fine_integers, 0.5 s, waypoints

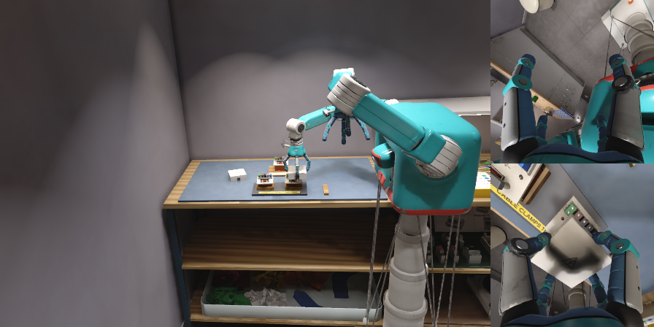R 442 -372 128, 0 0 -100, -100 -2 0, 81, tips 0 -47 123, 46 0 123, 0 47 123, -48 0 123. L 272 60 425, 1 50 -87, -1 -87 -50, 126, tips 0 73 123, 73 0 123, 0 -73 123, -73 0 123. Base. Camera 446 1370 864, 13 -92 -37, -99 -11 -7
44176,-37232,12828,22382,-22023,-39,8068,0,-4742,12293,4636,0,12319,0,4666,12287,-4772,0,12297,27169,5983,42549,-26228,126,-75,12610,0,7272,12312,7280,0,12308,0,-7278,12309,-7280,0,12308,0,0,0

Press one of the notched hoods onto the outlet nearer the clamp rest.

46003,-39309,12205,22262,-22217,-249,6607,0,-2366,11820,1136,200,11319,100,1066,11287,-1172,200,11297,27177,5994,42549,-26227,127,-70,12610,0,7273,12312,7281,0,12308,0,-7278,12309,-7280,0,12308,-7,0,0
